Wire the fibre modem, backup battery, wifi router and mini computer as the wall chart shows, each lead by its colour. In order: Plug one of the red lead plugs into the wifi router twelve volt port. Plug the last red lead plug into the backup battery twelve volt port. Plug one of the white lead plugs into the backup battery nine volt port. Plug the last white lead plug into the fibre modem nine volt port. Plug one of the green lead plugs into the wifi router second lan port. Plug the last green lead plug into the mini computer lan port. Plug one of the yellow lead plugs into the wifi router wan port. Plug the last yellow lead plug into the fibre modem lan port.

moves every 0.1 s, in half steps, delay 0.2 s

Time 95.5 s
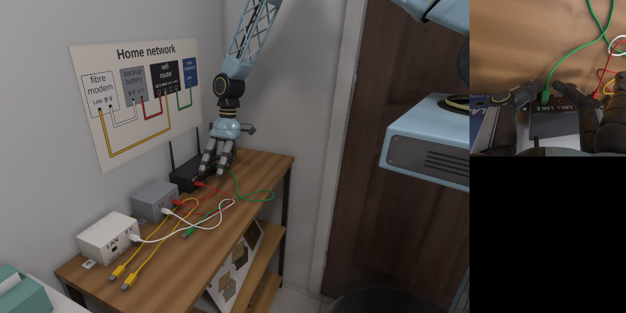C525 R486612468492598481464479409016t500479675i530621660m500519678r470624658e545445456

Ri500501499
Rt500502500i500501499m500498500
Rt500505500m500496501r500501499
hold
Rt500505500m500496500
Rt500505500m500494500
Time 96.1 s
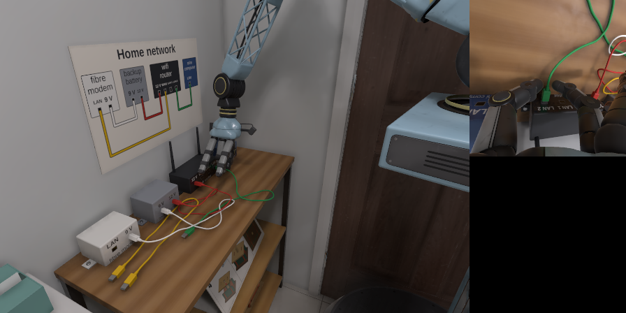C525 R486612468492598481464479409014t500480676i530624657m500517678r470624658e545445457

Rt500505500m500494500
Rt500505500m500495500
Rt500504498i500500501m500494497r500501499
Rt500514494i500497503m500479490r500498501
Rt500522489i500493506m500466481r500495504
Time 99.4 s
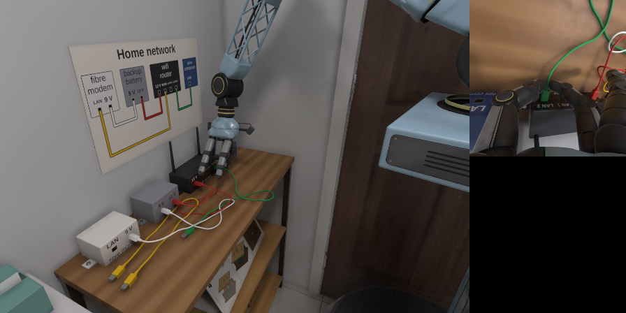C525 R485612468492598481464479409005t500483675i530613666m500512677r470616665e545446456

Rt500499500m500501500r500505496
R505488496t500501500m500499500r500505496
R512466490500498500500
R512450465503486500500t500501500r500502498
R503452424506464500500r500502498e495452439
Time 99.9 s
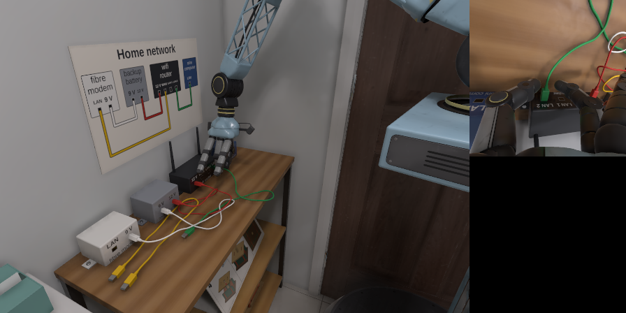C525 R485611468492598480464479409024t500475676i530624657m500523678r470623659e545445456

R487466390509444498500e473462420
R478480379510432496500r500503497e463474418
R478488389510428499500e464484425
R480494401508428501500e465490432
R481498405510428502500e470492438
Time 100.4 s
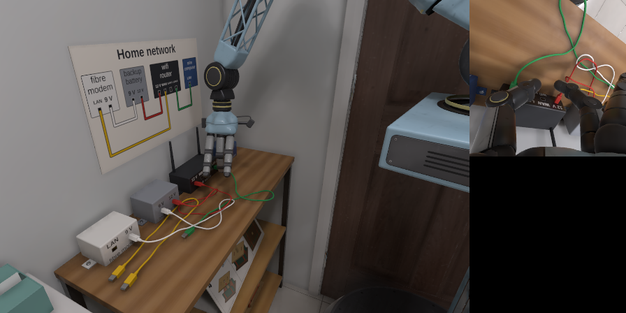C525 R484602449499599484496484401023t500476676i530625657m500522678r470622659e543435442

R482500409510428502500r500504496e475494440
R484500411510428505500
R484498411508428506500
R483502404508428506500
R481508395507430508500
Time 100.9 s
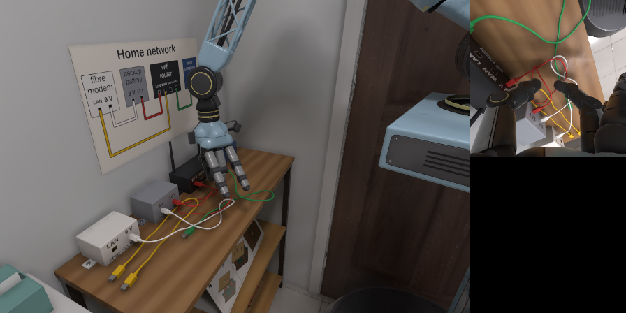C525 R479601426504600493556492418023t500476676i530625657m500522678r470622659e536433427

R478516392505436506500
R480520398504448507500
R485522412502462506500
R489518433501474504500
R493512458500484503500
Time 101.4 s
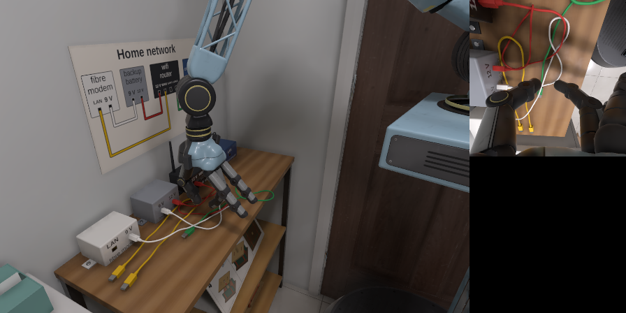C525 R474604401500600500592500461023t500476676i530625657m500522678r470622659e530434413

R497506481e493502482
hold
R500498500500500500500
hold
R500500500
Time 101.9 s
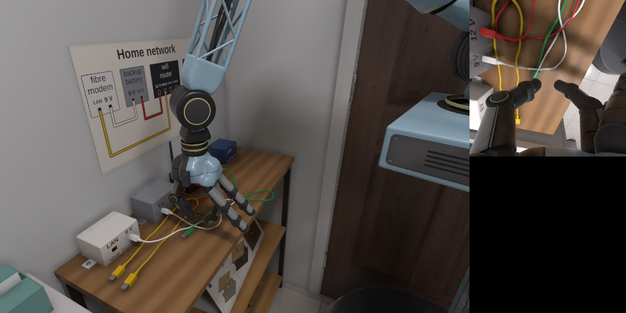C525 R472607391498600501597502474023t500476676i530625657m500522678r470622659e526436406

R501508492500506500500
R498518483500512500500
R494526478500512500500
R493526480
R494522487
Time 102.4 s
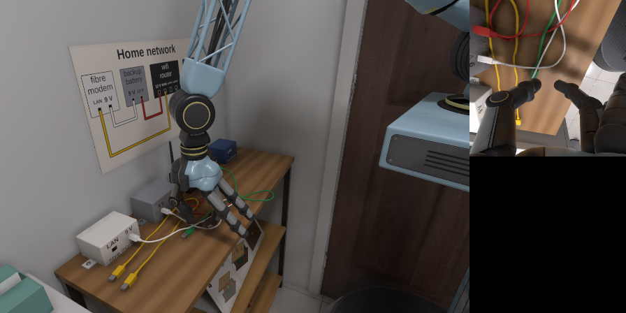C525 R472609389498600501595502469023t500476676i530625657m500522678r470622659e525437404

R490514495
R481506506
R474500512
R472500516
R473500515
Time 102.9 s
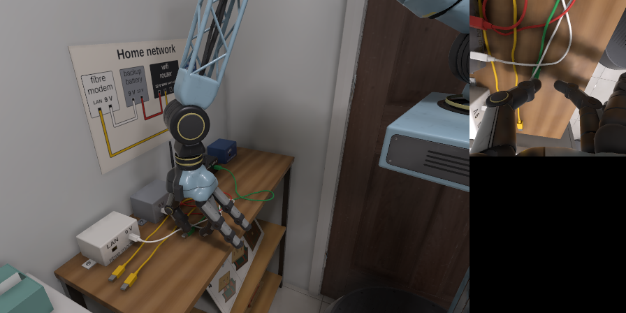C525 R469613388498600501595502468023t500476676i530625657m500522678r470622659e521441402

R479502510
R488504505
R497512503
R501516504
R505514509
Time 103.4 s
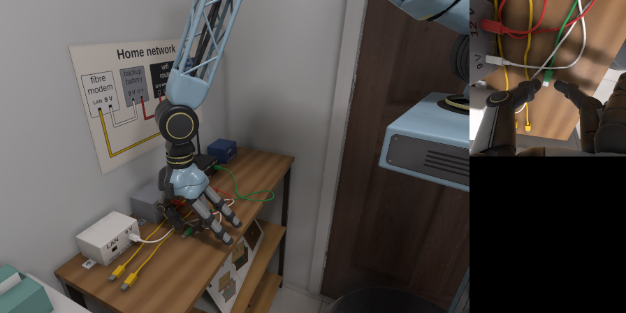C525 R464614390498600501595502468023t500476676i530625657m500522678r470622659e520444405

R507508515
R511504519
R511502519
R509504513
R505506506
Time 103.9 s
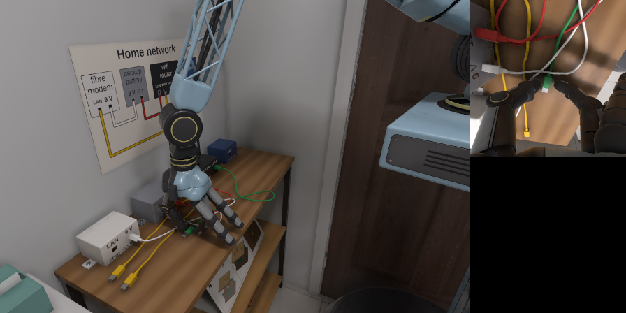C525 R465616393498600501595502468023t500476676i530625657m500522678r470622659e519445406

hold
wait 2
R500500506m500500501
R501500510
hold
hold
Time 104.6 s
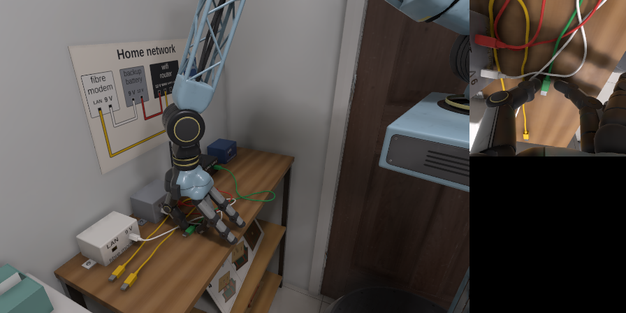C525 R466617395498600501595502468022t500476676i530625657m500522678r470622659e519445407

hold
Rt500502500m500498500r500503498
Rt500505500m500495500
hold
Rt500505500m500495500
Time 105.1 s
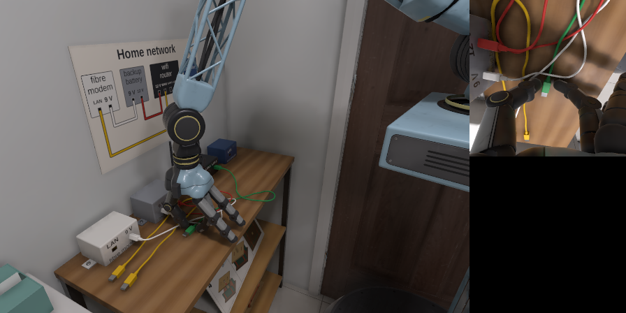C525 R466617396498600501595502468021t500476676i530625657m500521678r470623658e520445408

R500500500t500505500m500495500
Rt500501500m500495500
Rt500503499m500496498r500499501
Rt500506498i500497502m500491497r500495504
Rt500510497i500493506m500487495r500493506
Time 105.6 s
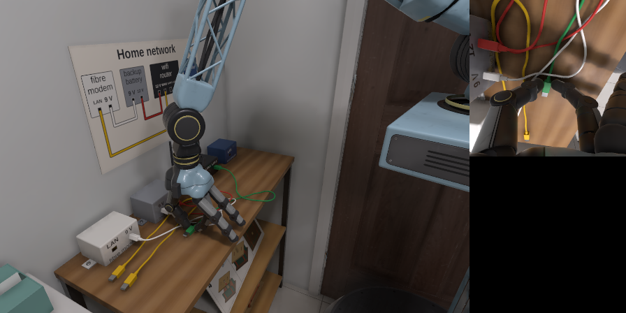C525 R466617396498600501595502468012t500481676i530625657m500516679r470625657e520445408

Rt500509497i500492506m500487495r500492506
Ri500492506r500492506
R500498500i500492506r500492506
R502496499i500492505r500492505
R508496493i500492505r500492505
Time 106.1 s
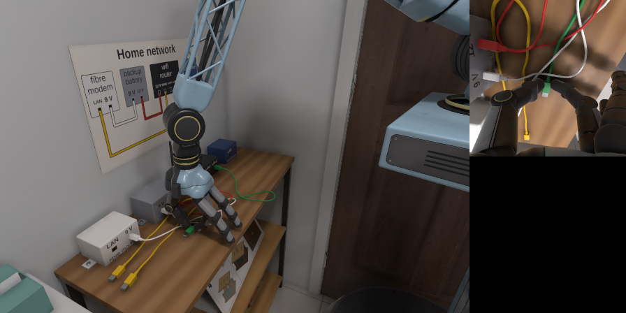C525 R466617396498600501595502468010t500482676i530615664m500515678r470615664e520445408

R517496486i500492505r500492505
R523496478i500492505r500492505
R528494471i500492505r500492505
R532492467i500492504r500491504
R532490464
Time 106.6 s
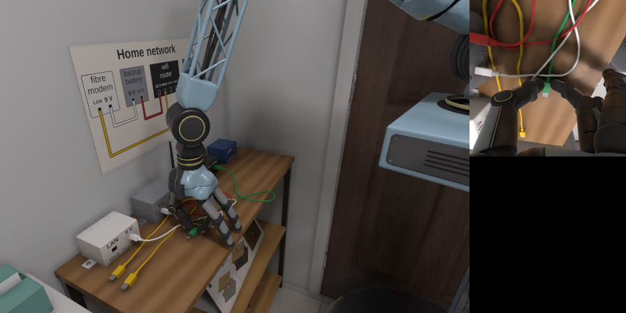C525 R469616392498600501595502468010t500482676i530603672m500515678r470603672e520444406

R532484467
R528476471i500497501r500498501e518474472
R521468479e521470482
R515468484e521474490
R509478492
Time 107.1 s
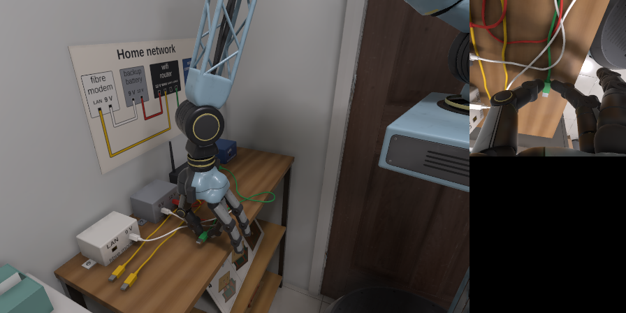C525 R477612384498600501595503468010t500482676i530596676m500515678r470595676e523438398

hold
hold
hold
R500500500
hold
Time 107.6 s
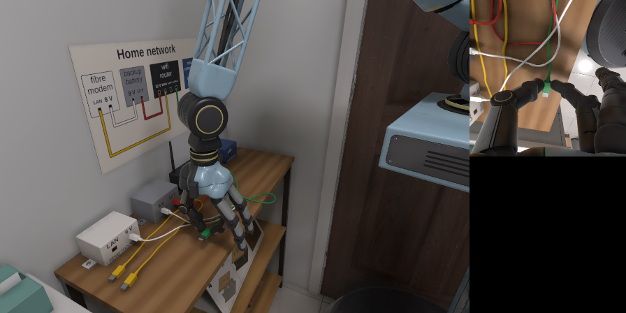C525 R478608383498600501595502468010t500482676i530595676m500515678r470594676e526434397

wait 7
R503498500
R515488495499510498500t500512495i500502499m500482492r500502499
R530476492499522498500t500515494i500501500m500477490
R547466499499546498500t500516493m500477489r500501500
R557464511499566498500i500499501
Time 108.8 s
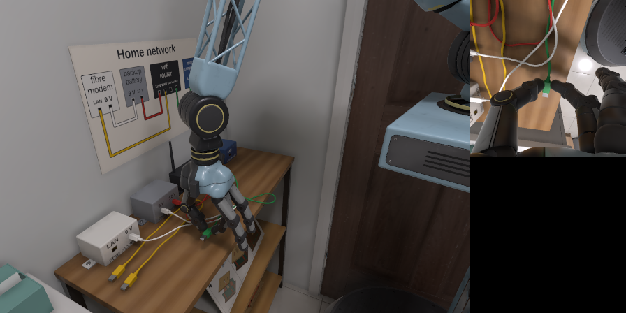C525 R480607382499600500593501464009t500482676i530595676m500515678r470595676e527434397

R553472528499580498500r500499501
R545484540499582498500
R539492554500582497500
R538494565500582497500e517484507
R538494578499580498500e516486518
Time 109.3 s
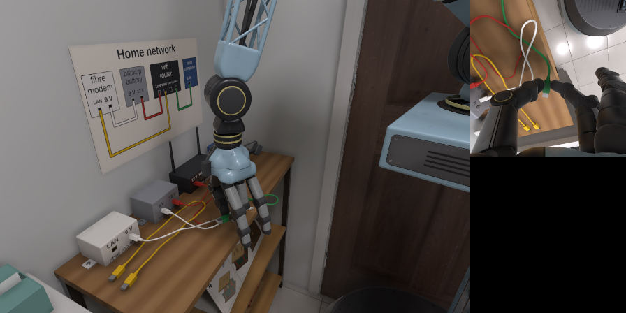C525 R492601387499600500556501417009t500482676i530595676m500514678r470595676e535424393

R539496588499576498500
R534496597500566500500
R531498600502554499500
R524500601502542499500
R520502602502530499500
